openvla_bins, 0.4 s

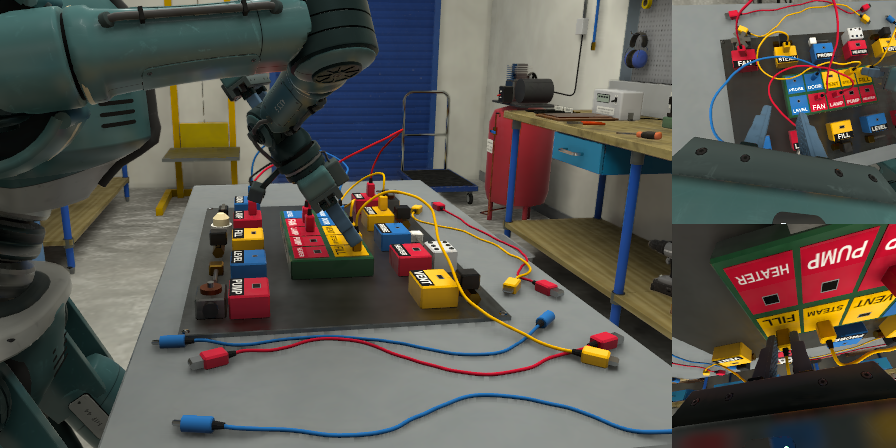R 23 17 934, 54 79 31, -15 -27 95, 18. L -118 -193 1166, 55 83 10, -23 26 -94, 36. Base. Camera 336, 0 -96 -27

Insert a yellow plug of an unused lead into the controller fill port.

128 132 129 128 128 128 0 128 128 128 128 128 128 83 128 128 128
